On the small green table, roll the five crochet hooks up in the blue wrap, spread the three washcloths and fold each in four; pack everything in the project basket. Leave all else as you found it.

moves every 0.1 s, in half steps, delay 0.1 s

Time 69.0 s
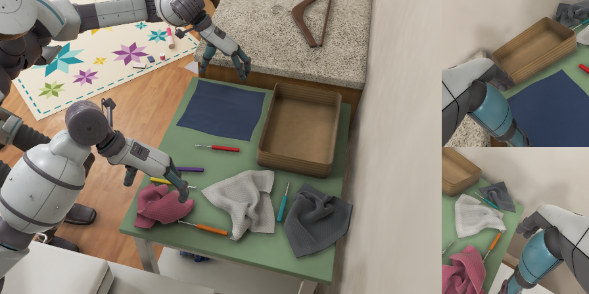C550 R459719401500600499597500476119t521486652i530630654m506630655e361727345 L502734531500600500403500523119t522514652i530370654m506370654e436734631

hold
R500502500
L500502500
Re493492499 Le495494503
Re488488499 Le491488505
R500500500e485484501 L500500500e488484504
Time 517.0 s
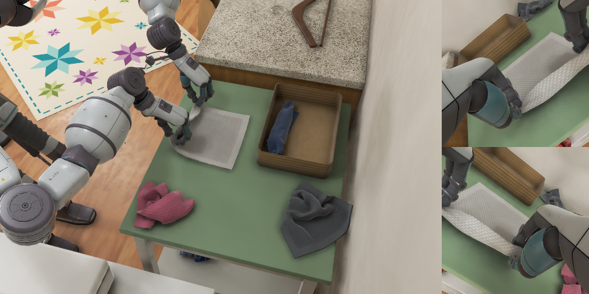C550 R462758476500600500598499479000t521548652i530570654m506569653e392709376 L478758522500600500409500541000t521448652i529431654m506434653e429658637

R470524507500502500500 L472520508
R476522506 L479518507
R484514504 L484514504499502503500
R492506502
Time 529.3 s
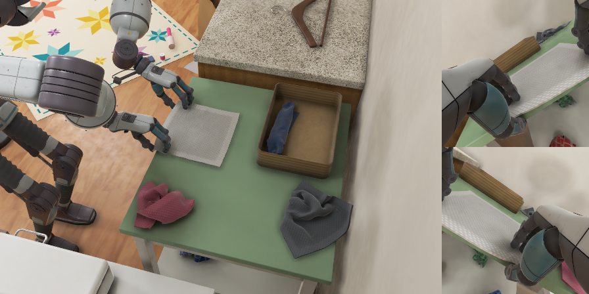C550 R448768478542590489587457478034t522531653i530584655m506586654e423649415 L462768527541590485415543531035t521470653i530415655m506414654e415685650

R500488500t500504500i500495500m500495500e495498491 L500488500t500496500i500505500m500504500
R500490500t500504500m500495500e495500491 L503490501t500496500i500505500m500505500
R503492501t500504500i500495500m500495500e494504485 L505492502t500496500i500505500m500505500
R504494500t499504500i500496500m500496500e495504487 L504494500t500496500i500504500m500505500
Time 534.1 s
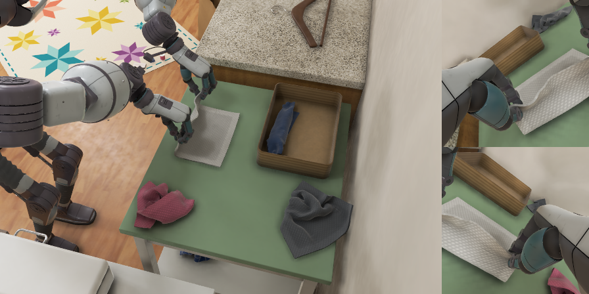C550 R468749471511599497597488477000t521547654i529565655m506562654e404638386 L482749521511599496407512535000t522451652i530432654m506434653e427663640

R539506488503500514500 L539506488506500515500
R541512487503498514500 L542512489505500513500i500510496
R541514487503500514500 L541514487505500513500t501486495
R541516487505500513500 L539516488505500513500i499511496
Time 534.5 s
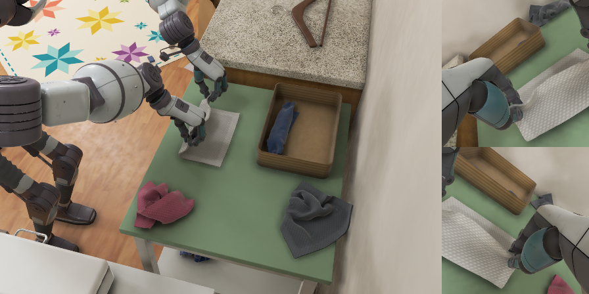C550 R477750468499600500598501478000t521547654i529565655m506562654e404637386 L492749518499600500406499535000t522452652i530432654m506435653e433659632

R539516488505500513500e511506512 L539516488505500513500e526490459
R537520489504500512500e513506516 L537522489506500511500
R536522490501500511500e514512513 L537524489506500511500m500502499
R531530490501500511500e515522510 L532530492503500510500
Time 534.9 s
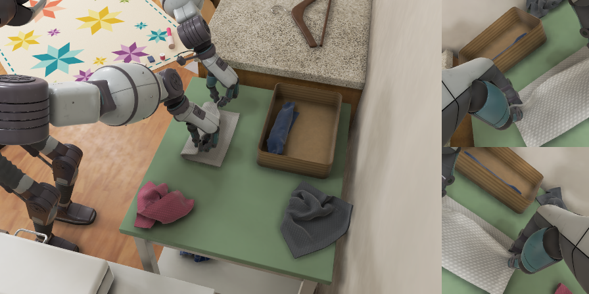C550 R485753466489599503597512478000t521547654i529565655m506562654e407639389 L500753516489599504407488535000t522452652i529433654m506435653e439658624

R529530491502500508500e516522514 L530528488502500508500
R522534490501502506500 L521532493503500505500
R520524494502502504500 L520524494502500504500
R514518497502500504500 L513520495
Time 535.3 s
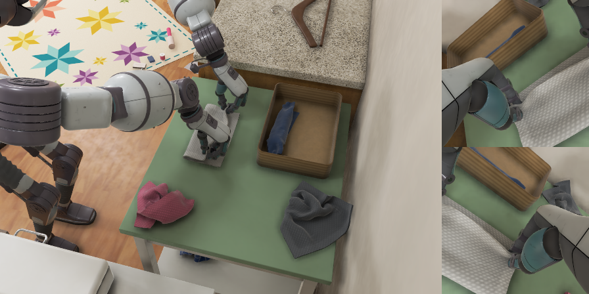C550 R491760464482598503596519478000t521547654i529565655m506562654e410644392 L506759514482598507408481535000t522452652i529433654m506435653e443660617

R508514498 L510512497501500502500
L504506500
hold
hold
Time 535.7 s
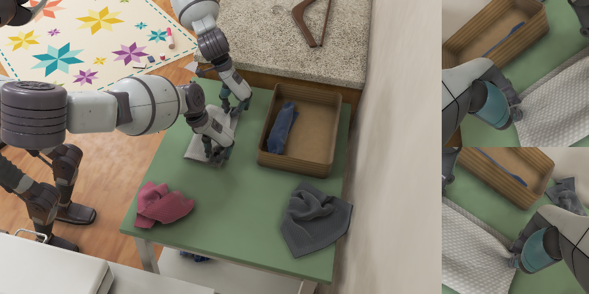C550 R493763464480598504595521478000t521547654i529565655m506562654e411646393 L508762513480598508408479534000t522452652i529433654m506435653e444662614

R500500500
R502500499 L502500499
R504500498 L504500498
R508500498 L508500498
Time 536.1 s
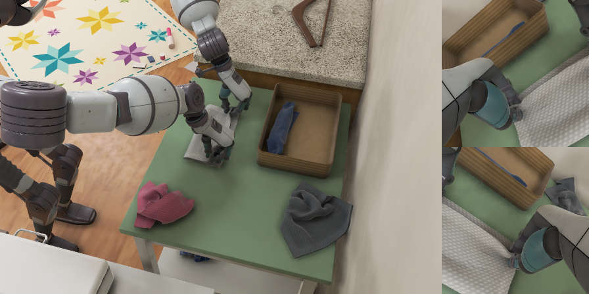C550 R493763463480598504595520478000t521547654i529565655m506562654e411646393 L508762513481598508408479534000t522452652i529433654m506435653e444662614

R512502498 L512502496
R514502497 L513502495
R512502496 L512504496
R510502497 L510502497
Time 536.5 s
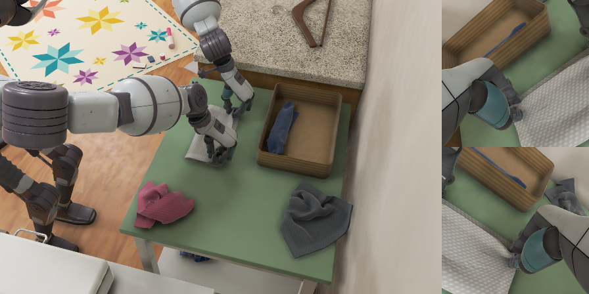C550 R495763463480598504595520478000t521547654i529565655m506562654e412647393 L510763513481598508408479534000t522452652i529433654m506435653e445662613

R508502498 L508502498
hold
R504500498t502516494i501489496m500498498 L504500500t501490497i500507497m500499500
R505500497t501510497i501494498m500500499 L506498499t500497499i500501499m500496501
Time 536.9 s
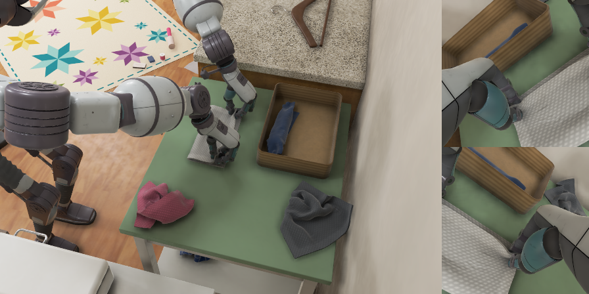C550 R497763462480598504595520478000t521547654i529565655m506562654e412648394 L512763512481598508408479534000t522452652i529433654m506435653e446663612

R508500498t500502498i501503499m500506500 L508500498t500506501i500494500m500491502
R506502499t500505499i500504501m500503501 L508500498t500504501i500497501m500495502
R506500499t500502499i500504498m500506501 L506500499t500508501i500494501m500494501e504494491
R508500498 L506500499t500503500i500498500m500498500
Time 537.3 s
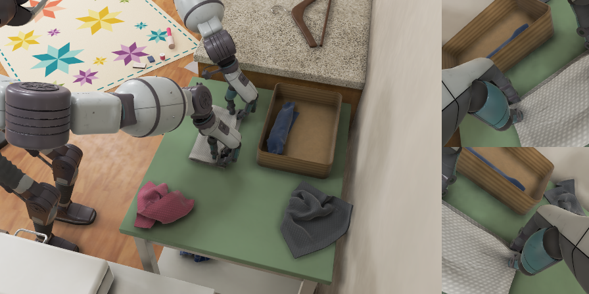C550 R498764462480598504595520478000t521548653i530568656m506566654e413648394 L513763512481598508408479534006t522455653i530428654m506428654e446663611

R507498496t501497499i500504497m499508500 L505500497t500505500i500496500m500495500
R507500496t501498499i500502498m500502500 L505500497t499500500i500499500m500499500
R506498499t501495500i499504499m500503500 L505500497t500503500i500497500m500497500
R506498499t500495500i500503501m500502500 L508498498t500501500i500499500m500499500
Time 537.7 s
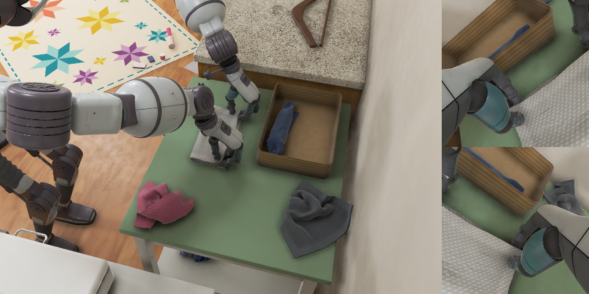C550 R500764461480598504595520478005t522546653i530572653m506572655e413649394 L514763511481598508408479534015t521460653i530425655m506424655e446662610

R506494499t500493501i500505502m500506500 L506494499t500504500i500496500m500496500
R504492500t500496501i500502502m500503500 L506490499t500501500i500499500m500499500
R504486500t500495500i500504501m500505500 L504486498t500504500i500496500m500496500
R504480498t500499500i500501500m500501500 L504480498t500501500i500499500m500499500
